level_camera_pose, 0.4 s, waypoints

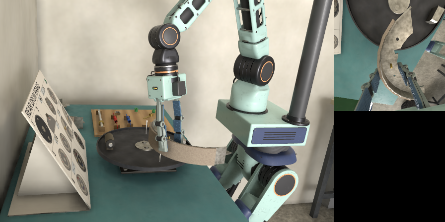R 46 367 850, 16 98 -14, 66 0 75, 53. Base. Camera 514, 3 32 95, 100 -9 0
R511592462516598486566500575053 B500500500

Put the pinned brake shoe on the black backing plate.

R505593470520598495524500597036
